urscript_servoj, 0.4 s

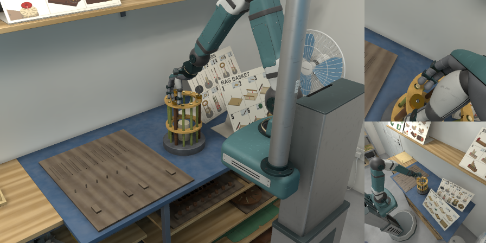R joints -2 16 128 -3 19, 550 42 1109, 5 20 -98, 97 -23 0, 49, tips 11 6 126, 23 71 126, 7 71 126. Torso joints 777. Base. Camera -540 906 1764, 67 -56 -48, -65 -76 -2
servoj([-0.0342, 0.2832, 2.2393, -0.0554, 0.3364])
rq_move(124)
set_thumb([0.011, 0.006, 0.126])
set_index([0.023, 0.071, 0.126])
set_middle([0.007, 0.071, 0.126])
set_torso([0.777])
set_base([0.000, 0.000, 0.0000])

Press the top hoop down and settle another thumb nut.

servoj([-0.0351, 0.2539, 2.2333, -0.0222, 0.3368])
rq_move(167)
set_thumb([0.014, 0.022, 0.125])
set_index([0.024, 0.070, 0.126])
set_base([0.000, 0.000, -0.0002])
